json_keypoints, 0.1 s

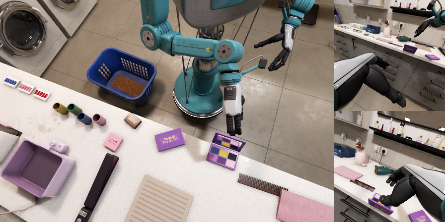R 524 -189 174, 48 14 -87, 70 -66 28, 42, tips 15 19 124, 21 75 125, 4 75 125. L 290 86 79, -5 -77 -64, -100 3 4, 96, tips 15 12 123, 21 -106 124, 4 -106 125. Camera 631 -416 761, -38 6 -92, 37 93 -10
{"right": {"points": [466.3, -206.2, 277.8, 502.4, -169.2, 165.2, 545.5, -209.6, 182.6], "thumb": [15.4, 18.5, 124.1], "index": [21.0, 75.2, 125.2], "middle": [4.2, 75.1, 125.0]}, "left": {"points": [296.6, 178.5, 156.1, 232.2, 88.3, 82.0, 348.0, 84.3, 76.9], "thumb": [15.1, 11.9, 123.1], "index": [21.2, -105.6, 124.3], "middle": [4.1, -106.1, 125.3]}}

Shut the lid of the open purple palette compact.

{"right": {"points": [469.4, -209.1, 254.8, 510.7, -176.8, 144.3, 543.4, -207.5, 157.5], "thumb": [15.4, 26.5, 123.1], "index": [21.0, 70.2, 124.2], "middle": [4.2, 73.1, 124.0]}}
